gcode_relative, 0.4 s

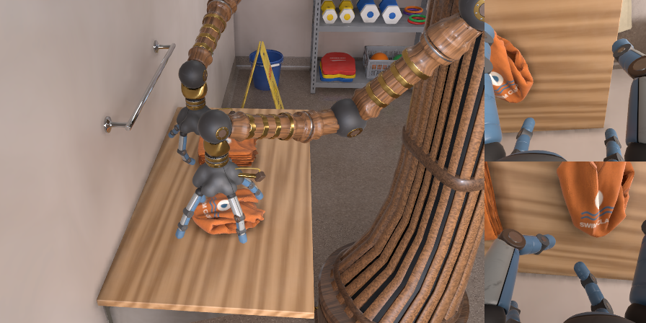R 714 -140 188, 0 0 -100, 86 51 0, 51, tips 0 -35 179, 146 0 158, 0 35 179, -146 0 158. L 715 167 189, 0 0 -100, -35 94 0, 182, tips 0 103 181, 130 0 169, 0 -99 181, -127 0 171. Base. Camera 891 1173 1080, -19 -80 -57, -97 25 -3

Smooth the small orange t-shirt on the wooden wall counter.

T1 G91 G1 X0.0 Y0.0 Z0.0 A0.0 B0.0 C0.0 S50.4
T2 G91 G1 X0.0 Y0.0 Z0.0 A0.0 B0.0 C0.0 S195.4
T2 M100 (thumb) 0.0 5.4 -0.8
T2 M100 (index) 8.0 0.1 -6.4
T2 M100 (middle) 0.0 -1.2 -0.8
T2 M100 (ring) -7.7 0.0 -5.9
